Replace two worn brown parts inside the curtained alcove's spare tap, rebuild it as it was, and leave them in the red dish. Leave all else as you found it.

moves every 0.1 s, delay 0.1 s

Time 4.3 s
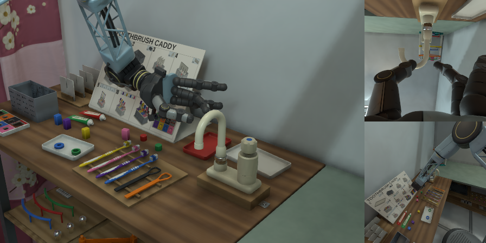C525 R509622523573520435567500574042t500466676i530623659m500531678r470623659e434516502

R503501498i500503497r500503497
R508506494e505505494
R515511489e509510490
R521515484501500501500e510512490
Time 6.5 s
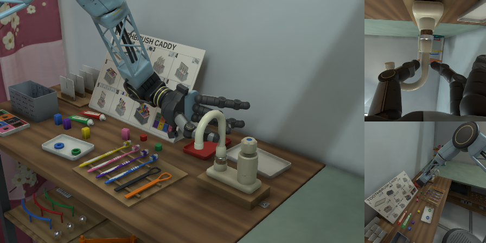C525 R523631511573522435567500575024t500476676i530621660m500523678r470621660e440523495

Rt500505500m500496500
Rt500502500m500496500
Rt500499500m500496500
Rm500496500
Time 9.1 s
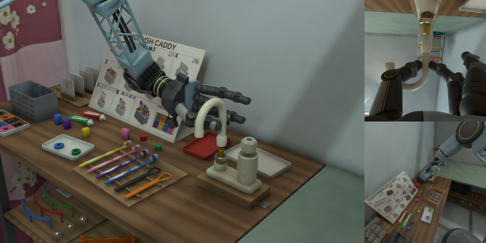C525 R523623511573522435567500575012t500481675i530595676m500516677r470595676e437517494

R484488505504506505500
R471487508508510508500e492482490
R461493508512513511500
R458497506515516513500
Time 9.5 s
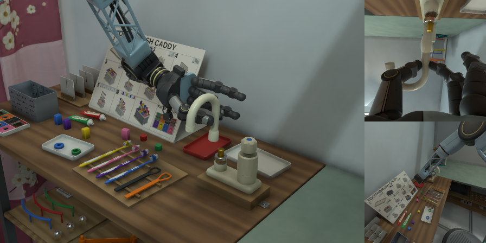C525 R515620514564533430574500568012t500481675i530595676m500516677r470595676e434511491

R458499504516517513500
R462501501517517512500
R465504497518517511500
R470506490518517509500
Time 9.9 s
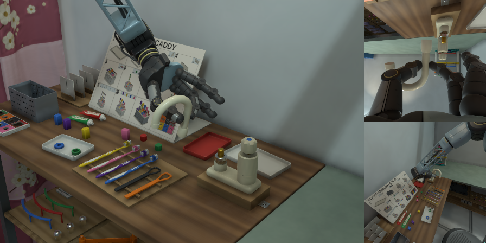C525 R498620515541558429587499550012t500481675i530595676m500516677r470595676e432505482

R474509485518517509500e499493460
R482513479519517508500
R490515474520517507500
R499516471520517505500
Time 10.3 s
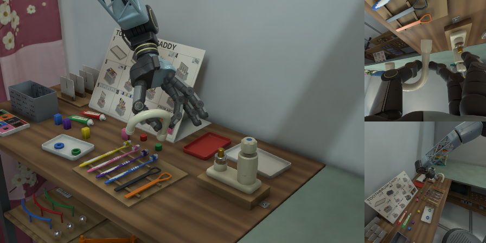C525 R488625509519578440596499528012t500481675i530595676m500516677r470595676e431502465

R504517471520517504500
R509517472521517503500
R511517471521516502500
R514518471521516500500
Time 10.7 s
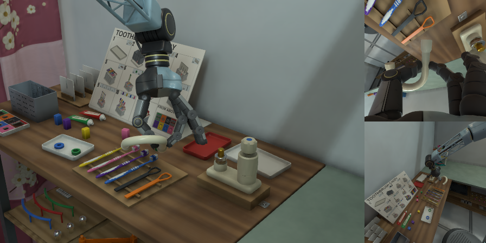C525 R489632498503592462600499505012t500481675i530595676m500516677r470595676e429504444

R515520472520516499500
R517522472520516498500
R518525472520516497500
R519528472521516495500
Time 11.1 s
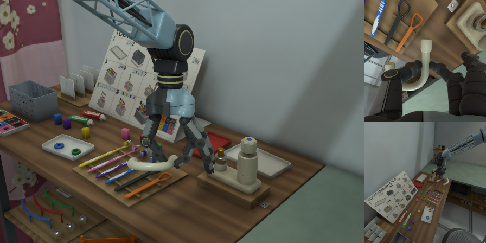C525 R495640488499599488598499482012t500481675i530595676m500516677r470595676e427511423

R519532473520516494500
R515535478518515494500
R511535484515513494500
R506530492511509495500
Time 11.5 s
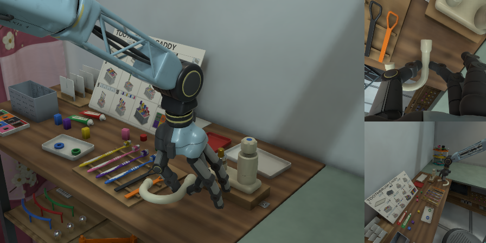C525 R502653479507599513592499461012t500481675i530595676m500516677r470595676e423522405

R503522496506505497500
R500516499503502498500
R500512500501501499500
R499507500
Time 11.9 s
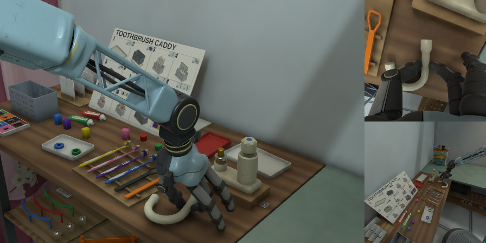C525 R503662477512597521589499455012t500481675i530595676m500516677r470595676e424527401

R500503500
hold
hold
R500502500t500516494m500475489
R500501500t500501500m500499500
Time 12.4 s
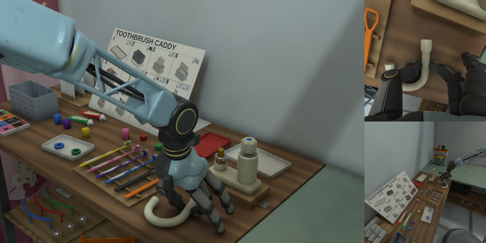C525 R503662477512597521589499454012t500481675i530595676m500517677r470595676e424527401

Rt500499500m500501500
R499501500
Rt500499500m500499499
Rt500498500m500499499
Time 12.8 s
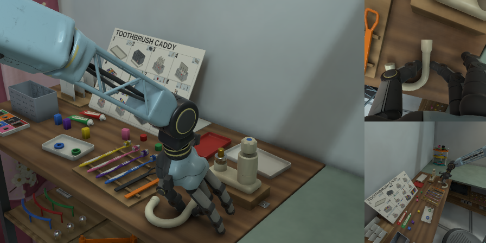C525 R503662477512597521589499454017t500480675i530595676m500520678r470595676e424527401

Rt500494500i500502499m500503499r500502499
Rt500488501i500515492m500508500r500515492
Rt500483500i500517491m500513500r500517491
Rt500483501i500516490m500509501r500516490
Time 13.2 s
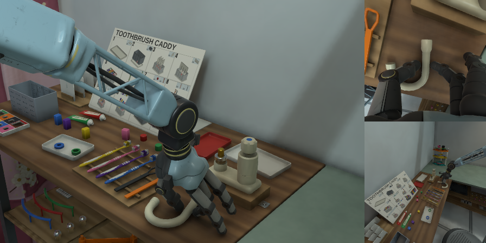C525 R503662477512597521589499454032t500472675i530607670m500527677r470607670e424527401

Rt500486501i500515489r500515489
Rt500490501i500513490r500513490
R500499500t500490500m500503500
R500491500t500492500i500505496r500505496
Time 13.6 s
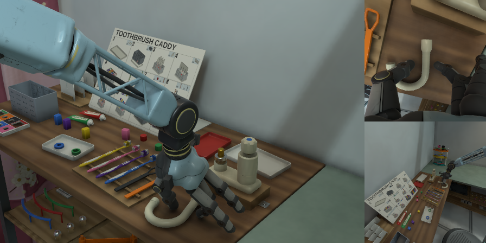C525 R503662477512597521589499454050t500459675i530622659m500532678r470623659e424527401

R500480501t500497500
R503466502499500500500t500505501
R506457504498500501500t500507501e493477508
R513453507496500502500t500507500
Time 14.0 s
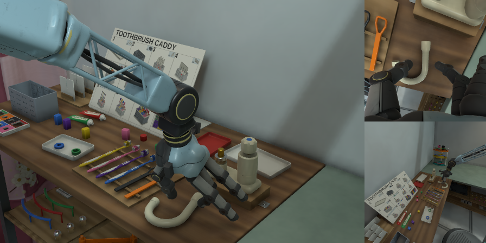C525 R504650477512597519589498454052t500459676i530625657m500534678r470625657e421521402

R518454510495500503500t500504500
R524457513495500504500
R528459514495500503500
R531462517494500503500
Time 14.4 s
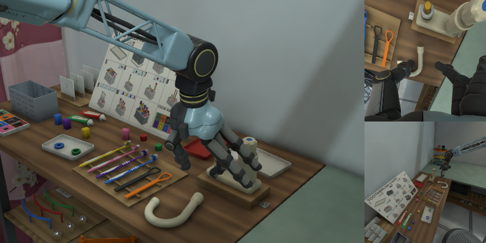C525 R513632482507599513589499454048t500463676i530625657m500534678r470625657e423515410

R533464518494500503500
R535468519494500503500
R537471520494500503500
R539477521495500503500
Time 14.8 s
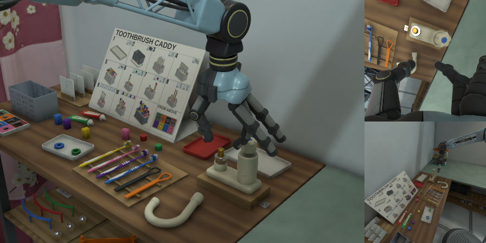C525 R527618489502600505589500454048t500463676i530625657m500534678r470625657e432518425

R539485521496500502500
R529499515497500501500
R517509509497500500500e512513524
R507510503
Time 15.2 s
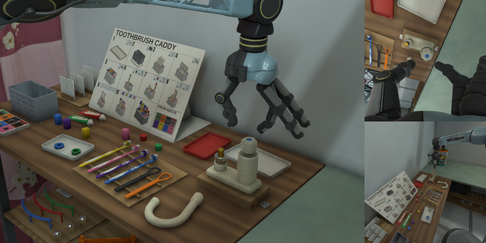C525 R540616495499600501589501454048t500463676i530625657m500534678r470625657e441525439

hold
hold
R500500500
hold
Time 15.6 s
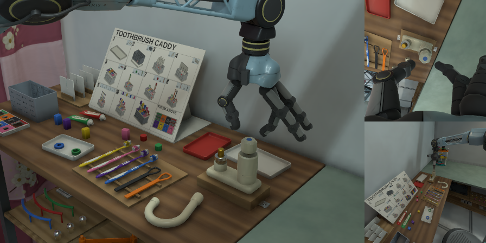C525 R540617495500600500589500454048t500463676i530625657m500534678r470625657e441526440

hold
R501512500
R501523501500499500500
R501528501
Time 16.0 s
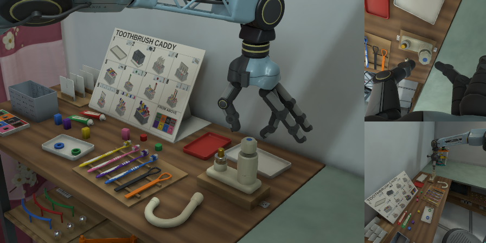C525 R541622496500600500589500455048t500463676i530625657m500534678r470625657e442528440

R500522501
R499512500
R500505500
hold
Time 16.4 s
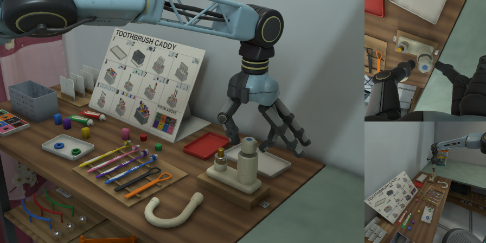C525 R541628496500600500589500455048t500463676i530625657m500534678r470625657e443531440

hold
Rt500502500m500498500
Rt500505500m500495500
Rt500505500
Rt500505500m500495500
Rt500505500m500495500
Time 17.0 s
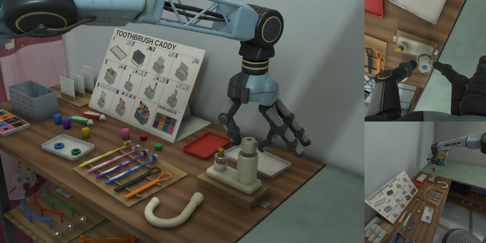C525 R541628496500600500589500455038t500468676i530625657m500530678r470625657e443531440

Rt500505500m500495500
Rt500505500m500495500
Rt500499500m500499500
Rt500511496i500497503m500482494r500497503
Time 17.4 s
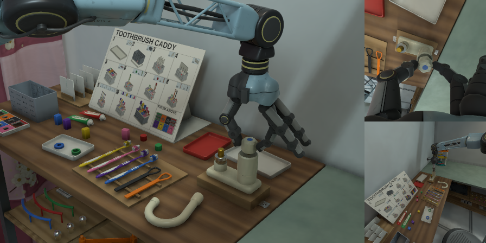C525 R541628496500600500589500455032t500471676i530625657m500526678r470625657e443531440

Rt500523491i500493506m500465484r500493506
Rt500533485i500493506m500454474r500493506
Ri500492506m500455475r500492506
Rt500532486i500492506m500454475r500492506
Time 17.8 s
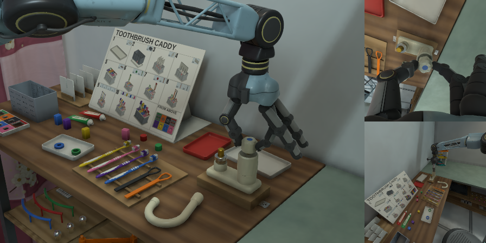C525 R541628496500600500589500455027t500473675i530617663m500524677r470617663e443531440

Ri500492506r500492506
Ri500492505r500492505
Ri500492505r500492505
R500496500i500492505r500492505
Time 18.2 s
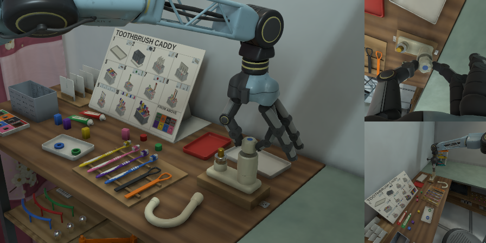C525 R541628496500600500589500455027t500473675i530607670m500524677r470607670e443531440

R500492500i500492504r500492504
R500489500
R499487500
R499489500i500495502r500495502
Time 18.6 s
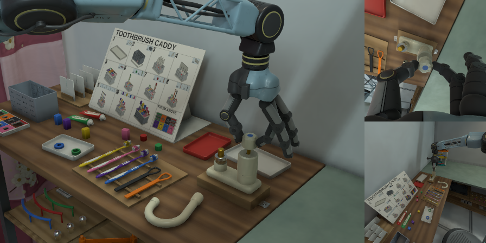C525 R541624496500600500589500455027t500473675i530599674m500524677r470599674e442529440

R500489500
R500491500
hold
hold
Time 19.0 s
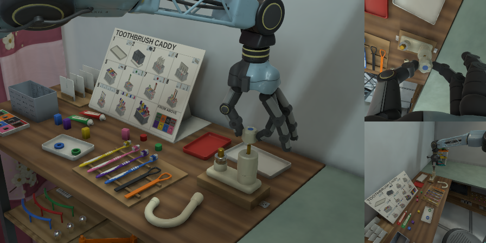C525 R541621496500600500589500455027t500473675i530595676m500524677r470595676e442528440

hold
R496492496500499500500
R491487489500498500500
R482495477500496500500
R475513467500494500500
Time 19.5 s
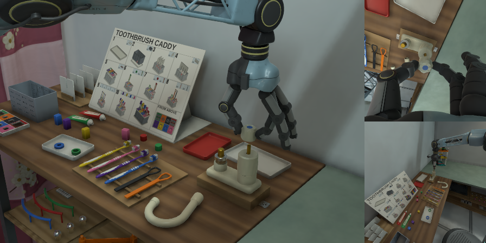C525 R538618493500600500590500457027t500473675i530595676m500524677r470595676e439524435

R473527463500492500500e483491462
R473531463500491500500e484495464
R473534466500491501500e487501466
R474537467501491501500e488506467
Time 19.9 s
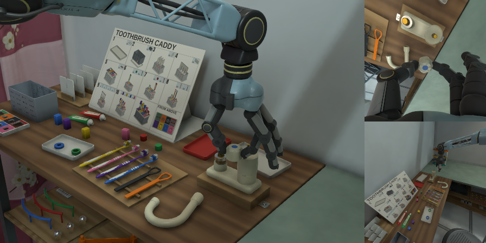C525 R527629479501600500595499468027t500473675i530595676m500524677r470595676e432522420

R476539468500490500500
R477540470500491500500
R479541473500492500500
R482542475500493501500
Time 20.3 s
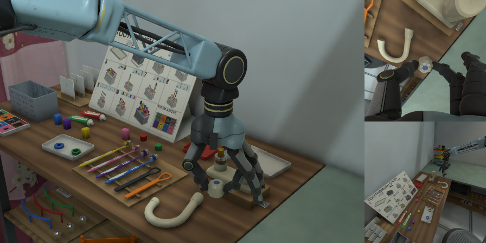C525 R517645466501600500598499480027t500473675i530595676m500524677r470595676e428526408

R487538483500494501500
R493530491500496500500
R497521496
R499514499
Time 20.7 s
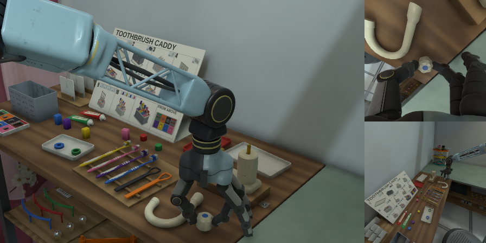C525 R512660460500600500599500488027t500473675i530595676m500524677r470595676e428533404

R500507500
hold
hold
hold
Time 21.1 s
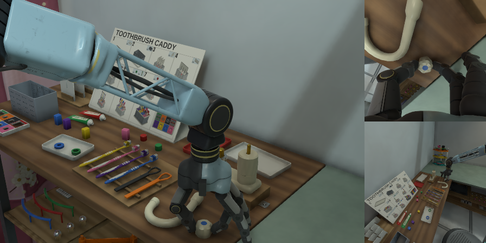C525 R512662460501600500599499488027t500473675i530595676m500524677r470595676e429533404

Rt500516494m500475490
R500501500t500500499m500499500
R500500500t500499500m500500501
Rm500501500
Rt500501500
Rt500499500
Rt500496500i500502499m500504500r500502499
Rt500492500i500515492m500508500r500515492
Ri500517491r500517491
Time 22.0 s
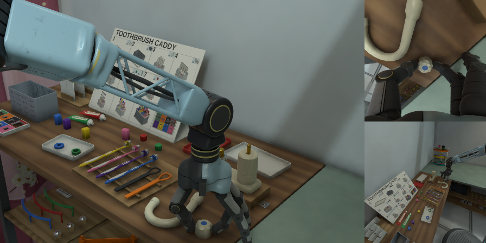C525 R512662460500600500599500488036t500469675i530596675m500528678r470596675e429533404

Rt500497500i500516490m500504500r500516490
R500498500t500498500i500515489m500502500r500515489
R500488500t500496500i500512490m500504500r500512490
R500477501500502500500t500494500i500509493m500506500r500509493
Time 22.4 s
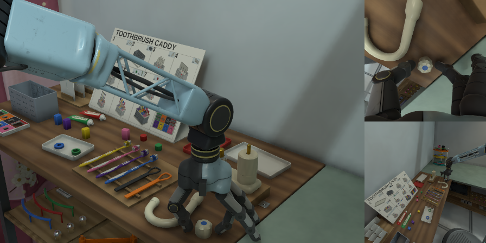C525 R512661460500600500599500488047t500464675i530618662m500534678r470618662e428532404

R501468502500512500500
R502466503500522500500t500497501
R505468506500530500500e496474515
R506470509500533500500e498475519
